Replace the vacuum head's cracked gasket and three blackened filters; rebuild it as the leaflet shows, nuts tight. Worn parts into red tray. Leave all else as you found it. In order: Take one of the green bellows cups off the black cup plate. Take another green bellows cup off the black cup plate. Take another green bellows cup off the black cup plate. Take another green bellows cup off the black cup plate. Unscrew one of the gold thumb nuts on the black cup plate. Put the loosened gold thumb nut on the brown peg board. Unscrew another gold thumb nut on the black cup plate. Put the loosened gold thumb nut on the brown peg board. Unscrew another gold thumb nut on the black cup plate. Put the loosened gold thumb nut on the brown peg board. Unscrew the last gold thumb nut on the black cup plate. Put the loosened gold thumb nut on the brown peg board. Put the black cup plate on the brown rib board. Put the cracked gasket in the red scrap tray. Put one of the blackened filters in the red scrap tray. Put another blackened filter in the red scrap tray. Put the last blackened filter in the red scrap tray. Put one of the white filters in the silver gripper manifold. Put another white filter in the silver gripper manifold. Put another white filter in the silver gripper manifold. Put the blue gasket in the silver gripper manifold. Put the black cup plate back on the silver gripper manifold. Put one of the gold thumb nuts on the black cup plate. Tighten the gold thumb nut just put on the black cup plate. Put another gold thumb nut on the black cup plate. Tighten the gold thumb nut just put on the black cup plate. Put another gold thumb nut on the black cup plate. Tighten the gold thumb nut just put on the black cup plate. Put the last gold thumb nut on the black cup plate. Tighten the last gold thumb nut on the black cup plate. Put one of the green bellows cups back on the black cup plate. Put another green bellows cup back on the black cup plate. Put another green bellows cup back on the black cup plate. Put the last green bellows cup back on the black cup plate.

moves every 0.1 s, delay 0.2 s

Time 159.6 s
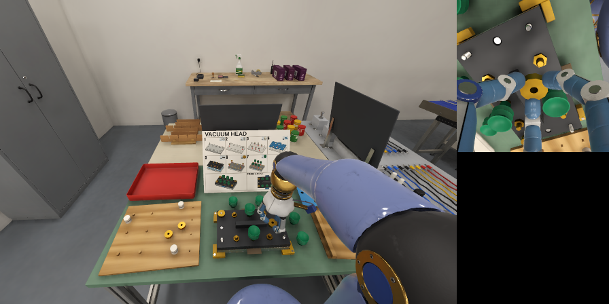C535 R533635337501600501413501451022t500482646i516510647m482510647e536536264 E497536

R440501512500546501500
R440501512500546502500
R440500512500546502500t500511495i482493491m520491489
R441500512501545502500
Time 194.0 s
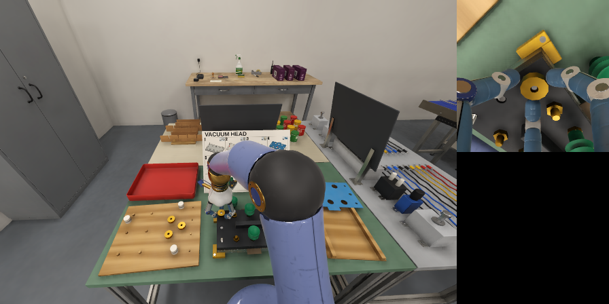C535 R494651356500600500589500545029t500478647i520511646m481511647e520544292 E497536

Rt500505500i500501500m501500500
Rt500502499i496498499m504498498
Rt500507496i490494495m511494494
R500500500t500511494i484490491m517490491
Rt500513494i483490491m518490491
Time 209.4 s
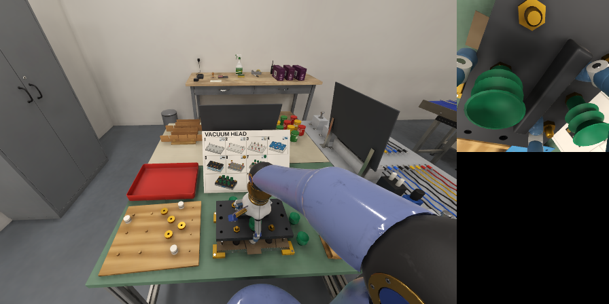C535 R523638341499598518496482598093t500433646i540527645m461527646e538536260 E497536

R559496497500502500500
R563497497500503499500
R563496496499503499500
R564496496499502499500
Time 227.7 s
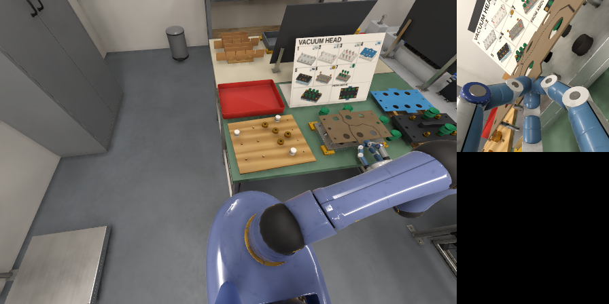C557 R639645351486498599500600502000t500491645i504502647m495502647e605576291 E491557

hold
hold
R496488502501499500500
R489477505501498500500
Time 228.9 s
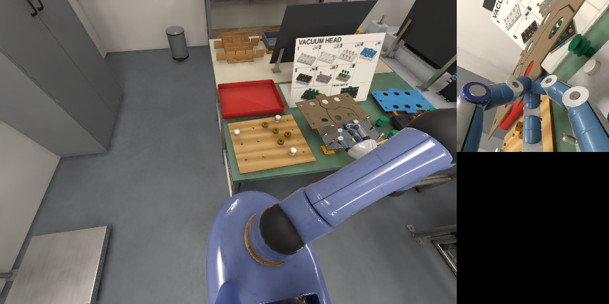C557 R609632366471499596500600501000t500491645i504502647m495502647e590558298 E491557

R445495511499493500500
R444496510499493500500
R444497510499493500500
R444497511499494499500
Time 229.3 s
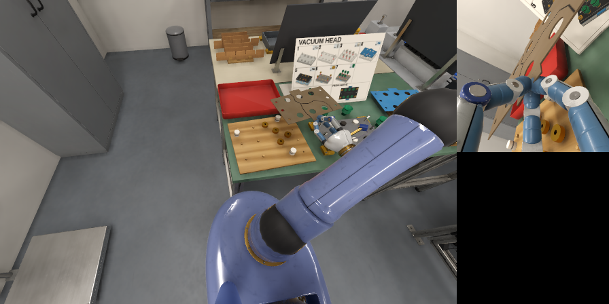C557 R585629371462501592500600499000t500491645i504502647m495502647e580552301 E491557

R447497516498496499500
R449498523497498499500
R455499533496502498500t500534472
R462500540494506498500
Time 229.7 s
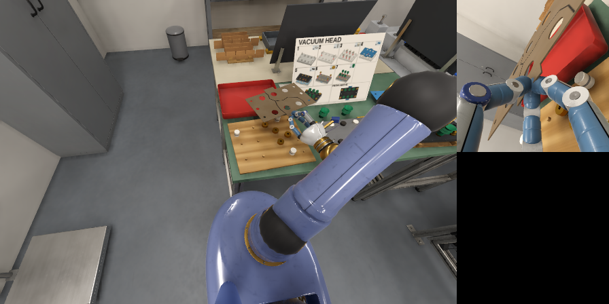C557 R561628378456505590502600496000t500491645i504502647m495502647e570547305 E491557

R467501543493507498500
R469501544493508497500
R471501542494509497500
R473500540494508498500
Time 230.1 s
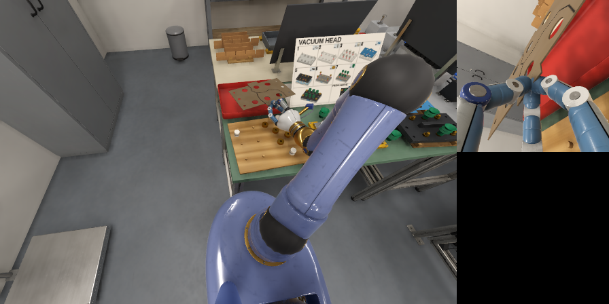C557 R545629395462514592504599487000t500491645i504502647m495502647e558544310 E491557

R479500532495507498500
R486500523497505498500
R493499513
hold
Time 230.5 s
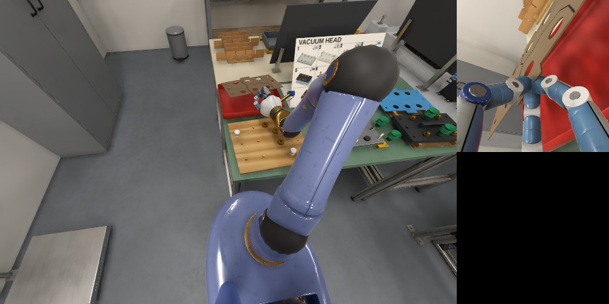C557 R534631410472523593506597478000t500491645i504502647m495502647e550544314 E491557

R500499500500501500500
hold
hold
hold
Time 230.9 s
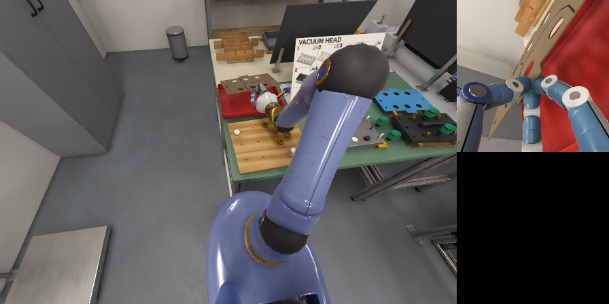C557 R533631412474524594506597477000t500491645i504502647m495502647e550544314 E491557

hold
R501499500
hold
hold
R500499500
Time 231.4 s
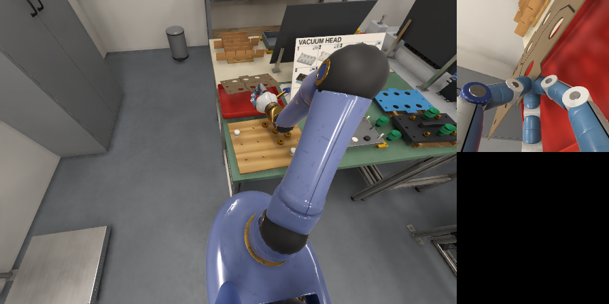C557 R533630412474524594506597477000t500491645i504502647m495502647e550544314 E491557

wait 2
R500503500495500499500t500530477i460478454m540478454
R500507500490500497500t500526482i464480463m536480464
R500509500488500497500t500521487i469483472m531483472
R500511500487500497500t500515492i475486481m525487481
R500513500486500496500t500513493i479489484m521489484
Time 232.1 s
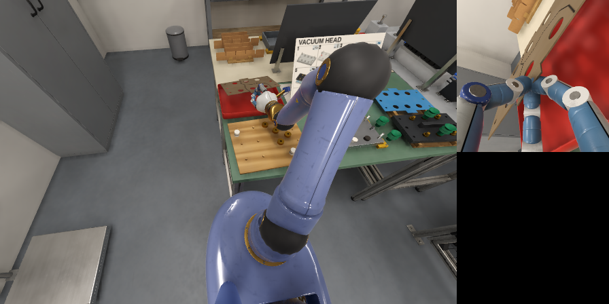C557 R533633413475534591509594468000t500490645i504502647m495502647e548542312 E491557

R500514500486500496500t500511494i481490487m519490487
R500515501487500496500t500511494i482491488m517491488
R500517501488500496500t500510495i483492489m516492489
R500516501490500497500t500509495i484492489m516492490
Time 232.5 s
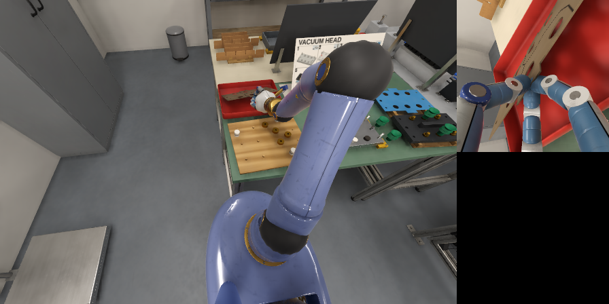C557 R533639412477552582514585450000t500489646i505502647m495502647e548542311 E491557

R500512501492500498500i485492490m515492490
R500507500t500508496m515492491
R500502500
Ri486492491m514493491
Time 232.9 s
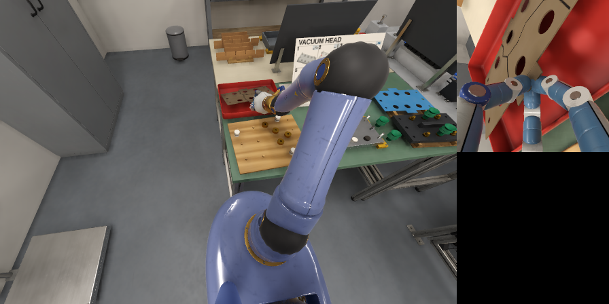C557 R533646413479563574517577439000t500489645i505502648m494502647e548543313 E491557

hold
Rt500507497i486493491
Rt500504498i492496494m508496494
Rt500497500i503502498m497502498
Rt500492501i510506499m490506499
Rt500492501i510506499m490506499
Rt500493501i509505500m491505500
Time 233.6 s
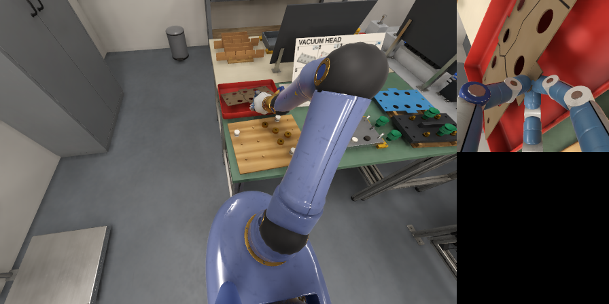C557 R533646412479564574517577439003t500488645i507504647m493504647e549543313 E491557

Rt500498500
hold
R500499499
R503493494500498500500
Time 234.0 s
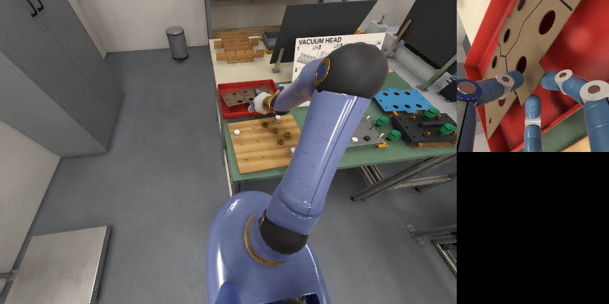C557 R533646412479564574517577439022t500480647i516510646m484510646e549543313 E491557

R508486488500496500500
R515478487502492501500
R518472488505488502500m501500500
R519471491506486503500
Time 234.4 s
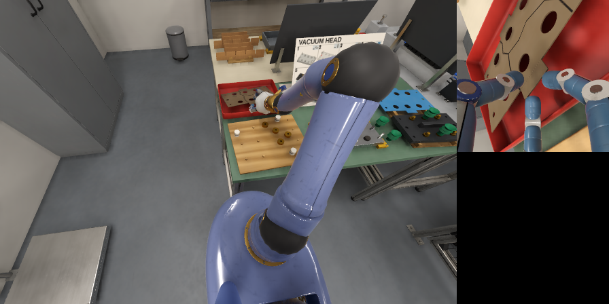C557 R535642409476563574520577440023t500481646i517510646m483510646e554541307 E491557

R517473493505487503500
R514480495504489502500
R509486497503492502500
R505492499
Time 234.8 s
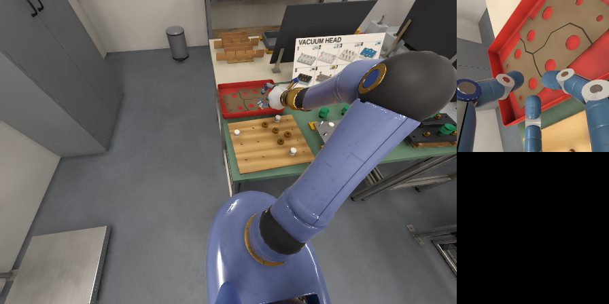C557 R543629406461556573527583451022t500481646i517510646m484510646e561540299 E491557

hold
hold
hold
R500499500500499500500t500497501i502501501m497501501
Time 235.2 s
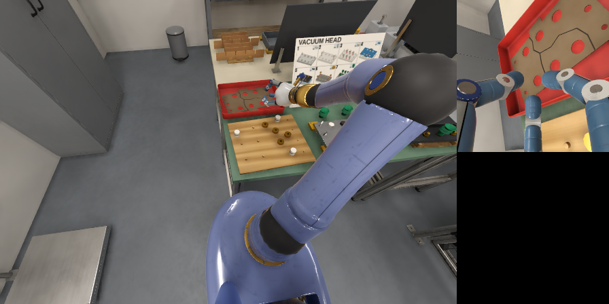C557 R544627405456554572528584454022t500481646i517510646m484510646e561540299 E491557

Rt500482505i515509505m484509505
R500500500t500460506i535520506m465520506
Rt500448501i547527501m453527501
Rt500454495i541524495m459524495
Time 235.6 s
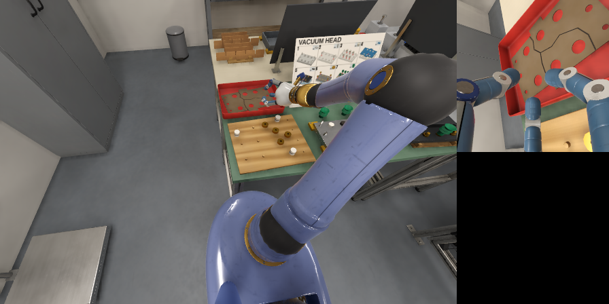C557 R544627405456554571529584454054t500463651i530517651m470517651e561540299 E491557

hold
hold
hold
hold
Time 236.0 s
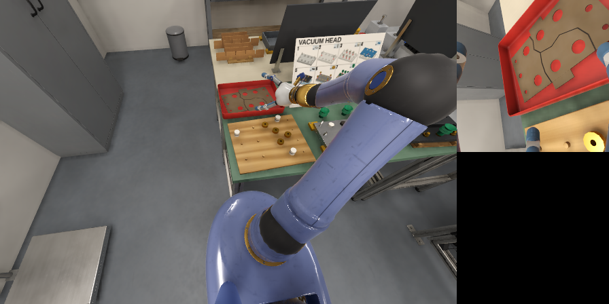C557 R544627405456554571529584454142t500418647i569540647m431540647e561540299 E491557

Rm499500500
R502500499t500505500i498499500m502498500
R513500493502494494500t500511500i493496500m508495500
R526500485505487486500t500512500i489494500m511494500
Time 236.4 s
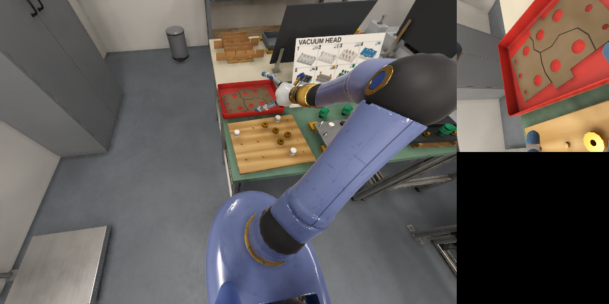C557 R544627405456554571529584454142t500418647i570541647m429541646e562540299 E491557

R541500477507480478500t500510500i490494500m510494500
R552501471507474472500t500507500i490494500m510494500
R558501469505471469500t500506500i490494500m510494500
R559501468502470468500t500505500i490494500m510494500e510502494
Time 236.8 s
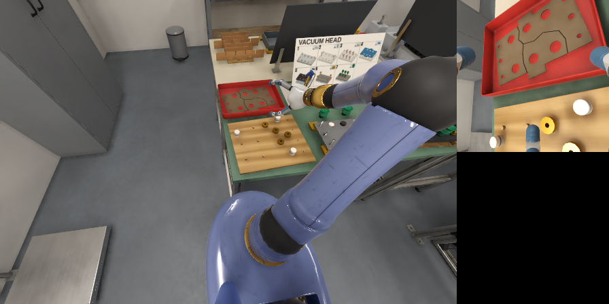C557 R560627396454562564563573475119t500432647i558534647m442533647e564539295 E491557

R558501468498470469500t500506500i490494500m510494500
R559501467495470470500t500507500i490494500m511494500
R558501468492470471500t500508500i490494500m511494500
R557501469489470471500t500508499i490494497m511494496
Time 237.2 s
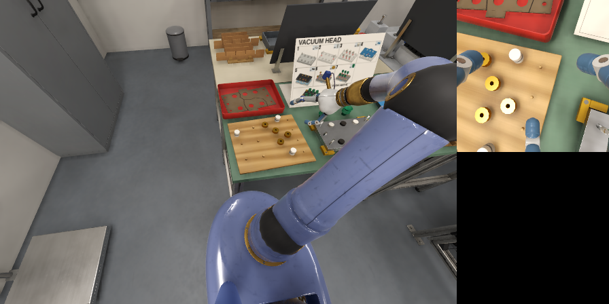C557 R586628381462581545592537511095t500440647i546527647m454526647e567540294 E491557

R557501470485471472500t500509500i490494493m510494492
R555502471483473474500t500509500i490494489m511494488
R548512474483478478500t500509500i489494488m510494489
R539522479485483483500t500511494i490494492m509495493
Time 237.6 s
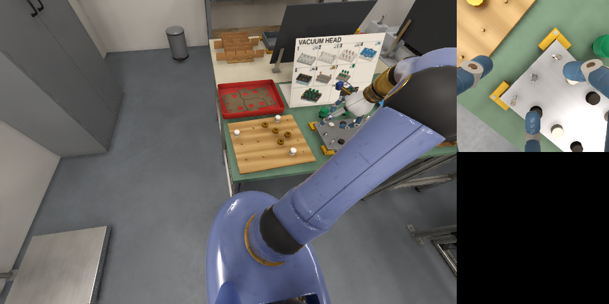C557 R611629367485598516587506548067t500450647i533519641m468519639e570543297 E491557

R524528488490490490500t500512490i496498496m503498497
R509527496t500512487i497499499m503498499
R501518500t500512491i498499500
R499506501500500499500t500508498i496497498m504498498
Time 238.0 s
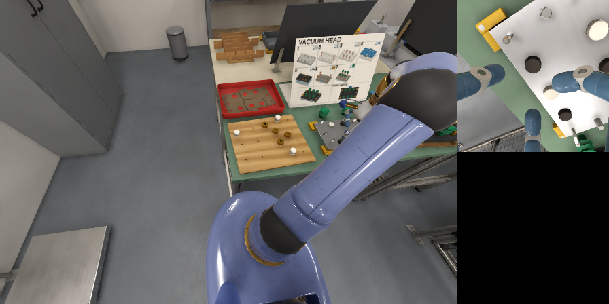C557 R622640360499600500579501562046t500465637i525515633m475514633e573547303 E491557

Rt500508501i485491492m514492492
Rt500495502i500499500m500500501
Rt500498498i503502502m497502502
Rt500503497i505503504m495503504
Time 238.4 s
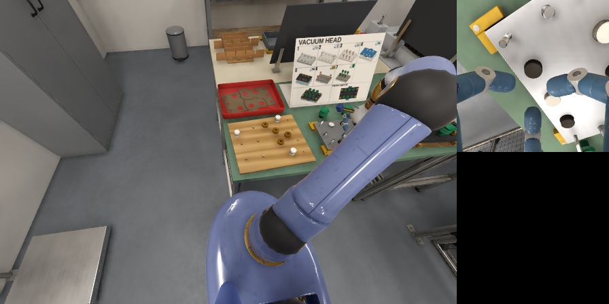C557 R622641360500600500579500562026t500473635i516509629m484509628e573547303 E491557

R500508500t500503498i504503502m496502502
R500523500t500502499
R500531501
R501529501
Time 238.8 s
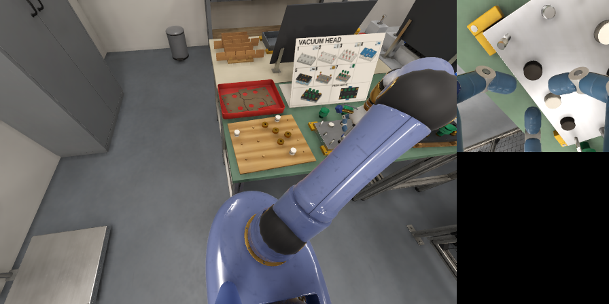C557 R622646360500600500579500562036t500473633i523513633m477513633e574549304 E491557

R500519500
R500509500e504503499
hold
R500500500
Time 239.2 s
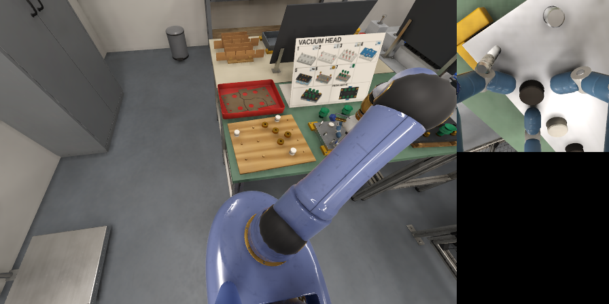C557 R622654361500600500579500562038t500473632i523514633m477513633e577552306 E491557

hold
Rt500505500i496497500m505498500
hold
Rt500505500i496497500m505498500
Rt500503500i495498500m504497500
